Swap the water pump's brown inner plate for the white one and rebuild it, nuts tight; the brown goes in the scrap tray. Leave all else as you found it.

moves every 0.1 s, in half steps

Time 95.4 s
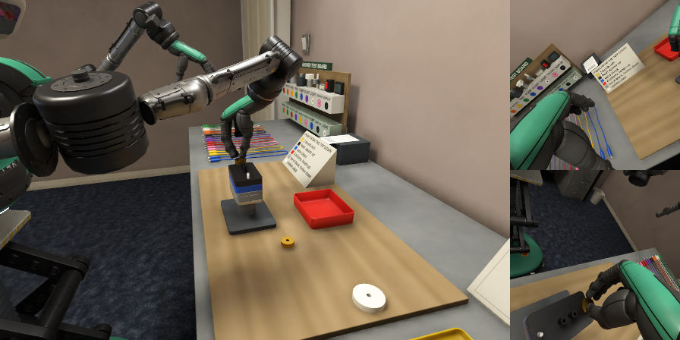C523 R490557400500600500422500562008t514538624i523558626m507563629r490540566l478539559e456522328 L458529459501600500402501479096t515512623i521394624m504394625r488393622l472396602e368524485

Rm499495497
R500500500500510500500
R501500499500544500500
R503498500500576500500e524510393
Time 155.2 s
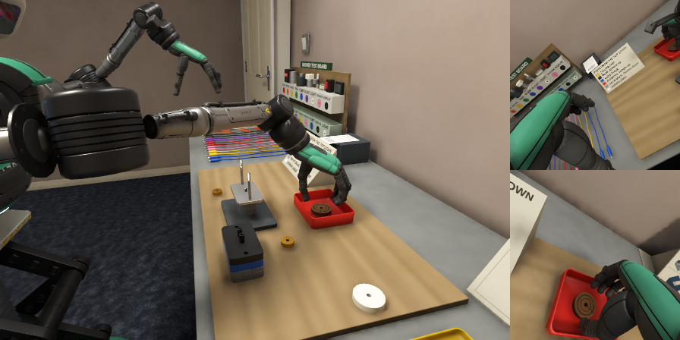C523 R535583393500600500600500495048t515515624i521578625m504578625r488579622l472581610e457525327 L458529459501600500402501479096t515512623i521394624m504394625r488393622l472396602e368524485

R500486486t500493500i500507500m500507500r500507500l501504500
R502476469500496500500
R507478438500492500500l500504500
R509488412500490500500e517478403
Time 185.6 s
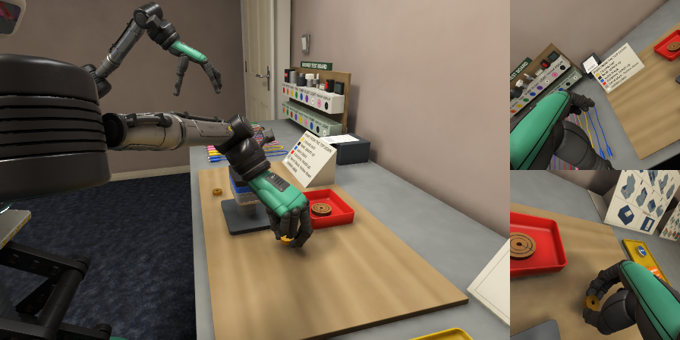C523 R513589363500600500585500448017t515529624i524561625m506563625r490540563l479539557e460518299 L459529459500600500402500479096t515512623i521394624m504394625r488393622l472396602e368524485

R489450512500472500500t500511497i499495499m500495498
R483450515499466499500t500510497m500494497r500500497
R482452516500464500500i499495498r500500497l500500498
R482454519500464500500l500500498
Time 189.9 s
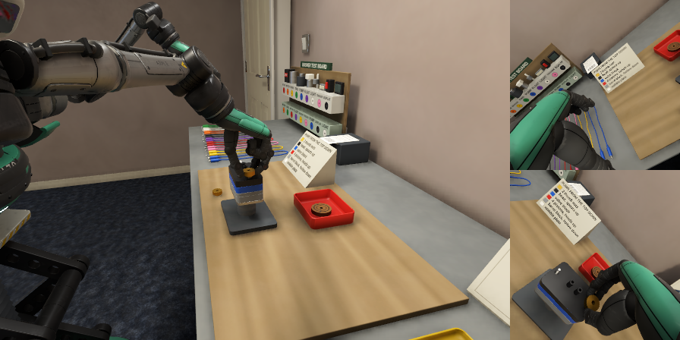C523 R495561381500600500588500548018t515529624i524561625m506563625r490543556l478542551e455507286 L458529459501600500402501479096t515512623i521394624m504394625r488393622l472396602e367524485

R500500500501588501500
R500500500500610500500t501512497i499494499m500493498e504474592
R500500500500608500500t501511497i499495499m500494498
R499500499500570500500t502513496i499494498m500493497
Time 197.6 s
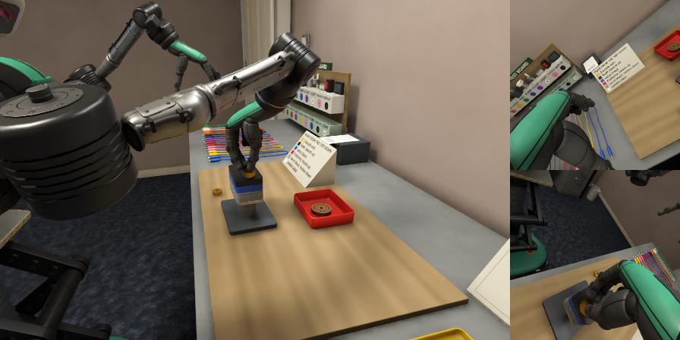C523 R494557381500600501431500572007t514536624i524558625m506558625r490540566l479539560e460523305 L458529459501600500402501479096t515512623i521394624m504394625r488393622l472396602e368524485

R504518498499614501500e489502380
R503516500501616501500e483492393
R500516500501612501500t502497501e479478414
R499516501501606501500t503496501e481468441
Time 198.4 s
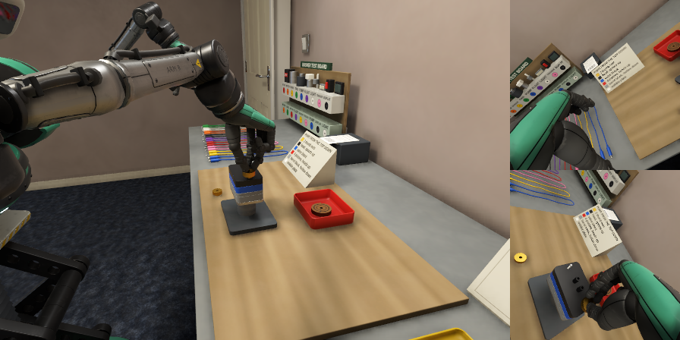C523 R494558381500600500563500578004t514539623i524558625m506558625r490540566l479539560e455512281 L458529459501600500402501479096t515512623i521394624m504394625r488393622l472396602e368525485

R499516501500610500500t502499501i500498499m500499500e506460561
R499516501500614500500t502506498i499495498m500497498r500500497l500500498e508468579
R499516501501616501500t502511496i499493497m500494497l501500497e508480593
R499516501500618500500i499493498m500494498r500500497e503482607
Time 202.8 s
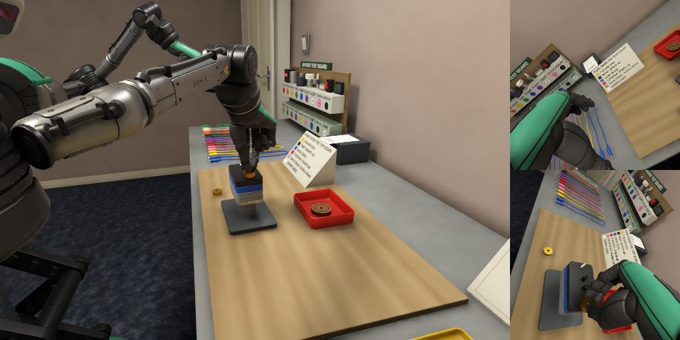C523 R495558381500600499534501594005t513538623i524558626m506557625r490540566l478539559e457519282 L458529459501600500402501479096t515512623i521394624m504394625r488393622l472396602e368525485

R499516501503602500500e491460492
R499516501501604501500t504495502
R499518501501608501500t504495502
R500518503500612500500t504494502
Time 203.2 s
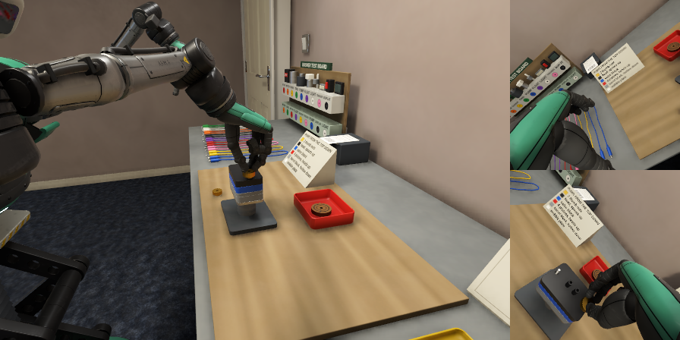C523 R495558381499600500589501545004t514539624i524558626m506558625r490540566l478539559e456511284 L458529459501600500402501479096t515512623i521394624m504394625r488393622l472396602e368524485

R500518503500614500500t505493502e510470583
R500518503500616500500m500501500e507474600
R500518503500618500500t505492502e502480609
R500518503499618499500e498496610
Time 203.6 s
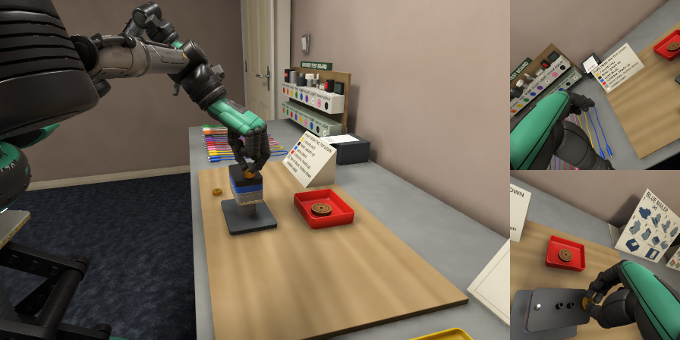C523 R495558381499600501593501464004t515539624i524558626m506558625r490540566l478539559e457506303 L458529459501600500402501479096t515512623i521394624m504394625r488393622l472396602e368525485

R501518501499616499500t504491502e493508609
R501510501499588499500t505490502e487496584
R501498501499542499500e486478544
R504492501499482499500t503489502
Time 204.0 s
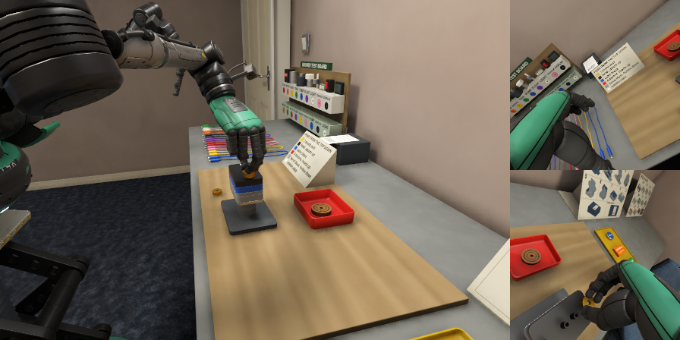C523 R495558381499600500567501425013t519531626i524558626m506559625r490540566l478539559e455504319 L458529459500600500402500479096t515512623i521394624m504394625r488393622l472396602e368524485

R503492500500428497500t498501500e501474441
R500494497500396497500t496505499
R497496497500386497500t496506499m500499500
R500498500500384497500t498504499
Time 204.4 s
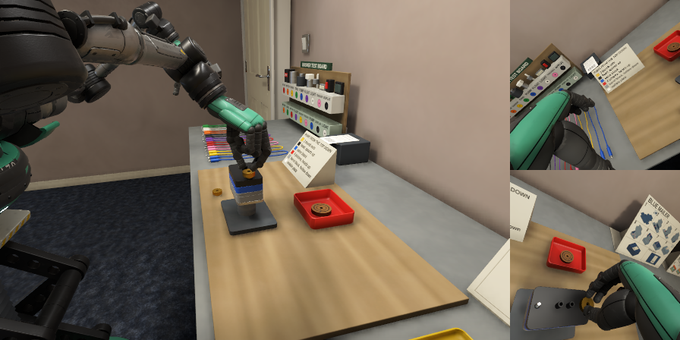C523 R495557381499600500598501479010t516533625i524558626m506558625r490540566l478539559e456501302 L458529459501600500402501479096t515512623i521394624m504394625r488393622l472396602e368524485

R501500501500384500500
R500502500500386500500
R499500499501388499500e493536425
R499500499501392499500
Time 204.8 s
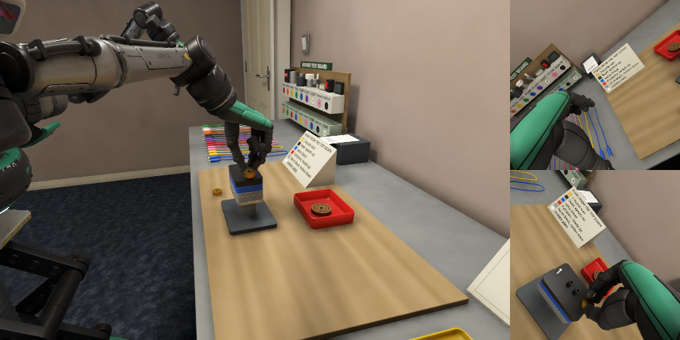C523 R495557381500600499576501565008t515535624i524558626m506558625r490540566l478539559e455508284 L458529459501600500402501479096t515512623i521394624m504394625r488393622l472396602e368524485

R500498500501396499500
R501498499501398501500
R501500499501400501500
R500500500501400501500
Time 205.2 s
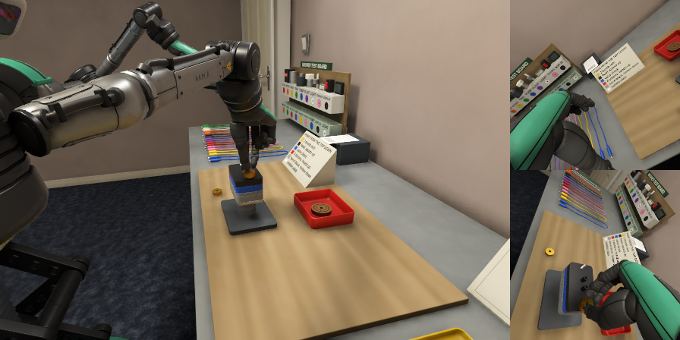C523 R495557381500600499514501599008t515535624i524558626m506558625r490540566l478539559e457517282 L458529459501600500402501479096t515512623i521394624m504394625r488393622l472396602e368525485

R499500501500394500500
R497500500500388500500
R499502499500384500500
R499502499500388500500e504494624
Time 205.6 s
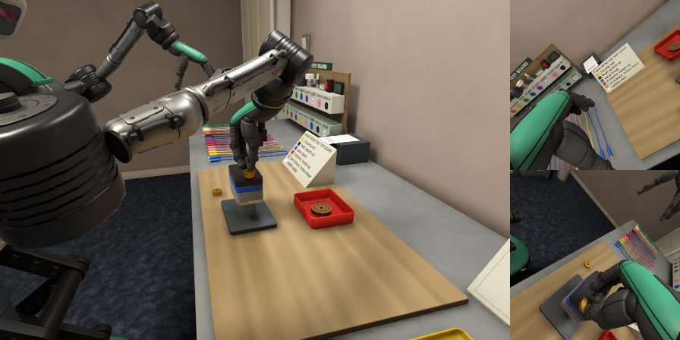C523 R495557381500600501438499579008t515535624i524558626m506558625r490540566l478539559e460524299 L459529459501600500402501479096t515512623i521394624m504394625r488393622l472396602e368525485

R497510500499424499500
R499518499499474499500
R500518497499536499500
R503516497497586500500e500510398
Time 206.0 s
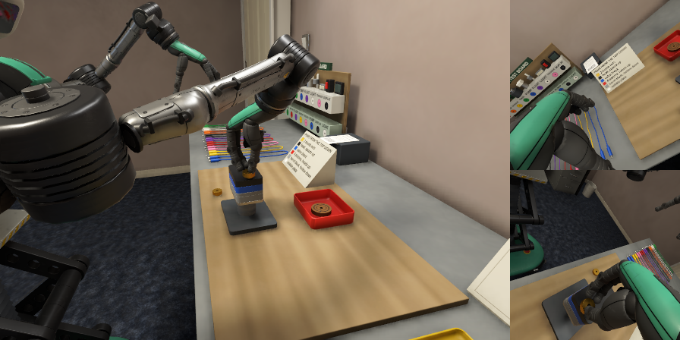C523 R494558382500600501429500570009t514534625i524558626m506557624r490540566l478539559e460524306 L458529459501600500402501479096t515512623i521394624m504394625r488393622l472396602e368524485

R506514497497612500500t501503500m500501501e492500380
R503514497500618500500e484490389
R503514497500612500500e479480409
R503514497501606501500t502503499e481466438
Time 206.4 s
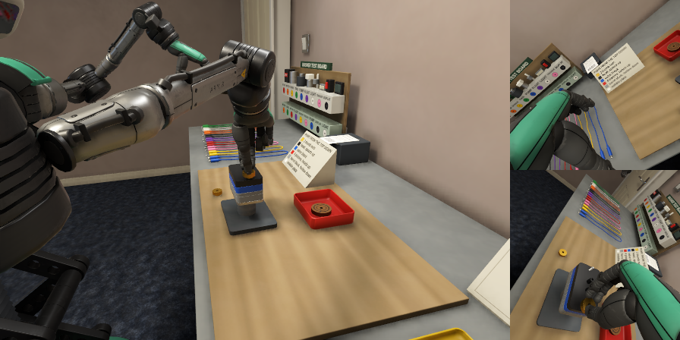C523 R495558382500600500509500600008t514535625i524558626m506559625r490540566l478539559e458521285 L458529459501600500402501479096t515512623i521394624m504394625r488393622l472396602e368524485

R501514499501604501500
R500514497501602501500m500500502
R500514497500604500500m500499502
R499514499499610501500t502503499
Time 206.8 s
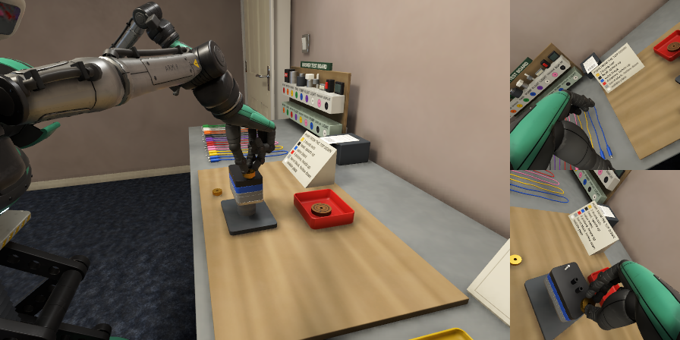C523 R495559382500600500574500568008t515535625i524558626m506559625r490540566l478539559e455512281 L458529459501600500402501479096t515512623i521394624m504394625r488393622l472396602e368525485

R499516499500616503500
R499516499501616501500
R499516499501616501500
R497516500500618503500e506488605
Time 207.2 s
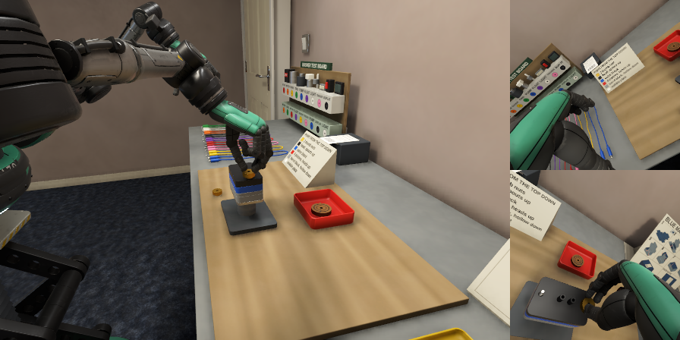C523 R496559381500600501600500491007t516536624i524558626m506558625r490540566l478539559e457507295 L458529459501600500402501479096t515512623i521394624m504394625r488393622l472396602e368525485

R497516500500618503500e501494610
R499518501499616501500e495506611
R499512501499598501500e486494594
R499502501500556500500e485480557
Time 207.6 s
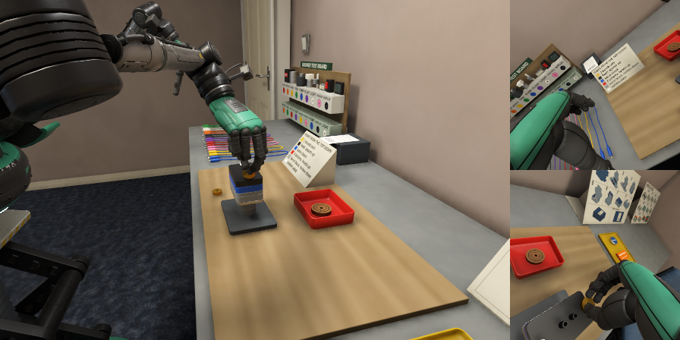C523 R496558381500600500567500426007t516537624i524558626m506558626r490540566l478539559e456505317 L458529459501600500402501479096t515512623i521394624m504394625r488393622l472396602e368524485

R500494500t499501500m500499501
R500494500501504499500t499499501
Rm500498500
Rm500500499
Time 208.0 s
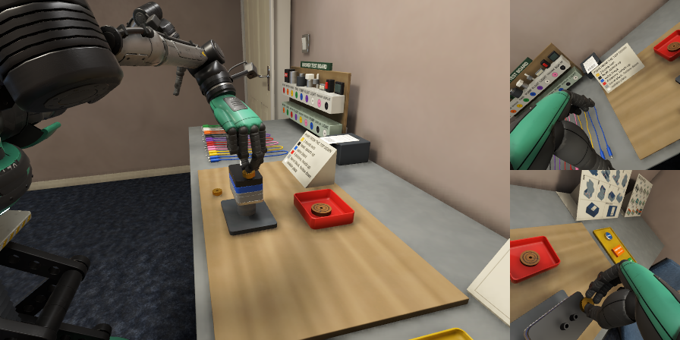C523 R496558381500600500565500424006t516536625i524558626m506557626r490540566l478539559e455503319 L458529459501600500402501479096t515512623i521394624m504394625r488393622l472396602e368525485

hold
R503498500500482500500
R503498500500450500500
R500498500500454500500
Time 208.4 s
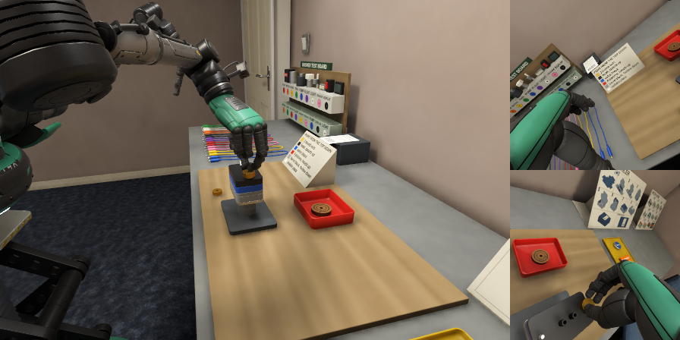C523 R496557381500600500576500435007t515536625i524558626m506558625r490540566l478539559e455502315 L458529459501600500402501479096t515512623i521394624m504394625r488393622l472396602e368525485

R497500497
hold
hold
R500500500500458500500
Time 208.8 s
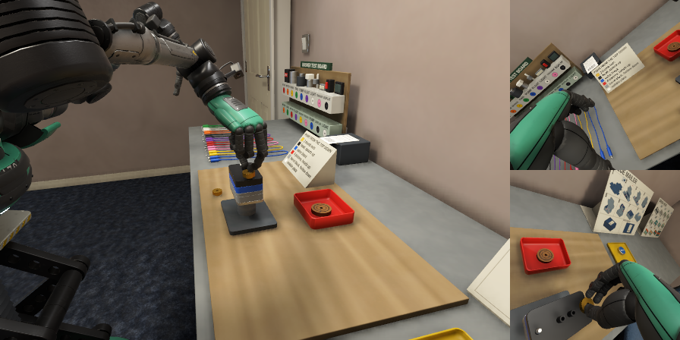C523 R496557381500600500581500442007t515536625i524558626m506558625r490540566l478539559e455502313 L458529459501600500402501479096t515512623i521394624m504394625r488393622l472396602e368525485

R500498500500414500500
R499496499499394499500e501502402
R499498499499392499500
R497500500500392500500e496522405
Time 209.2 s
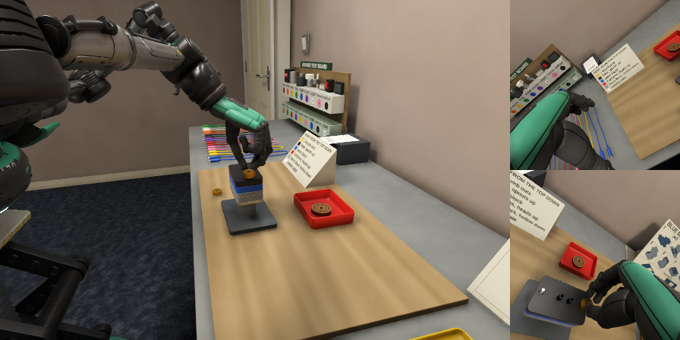C523 R495557381500600499599500516007t515536625i524558626m506558625r490540566l478539559e456503295 L458529459501600500402501479096t515512623i521394624m504394625r488393622l472396602e368524485

R499502501500392500500
R500500500500394500500e494532434
R501498499501398499500
R499498499503398500500
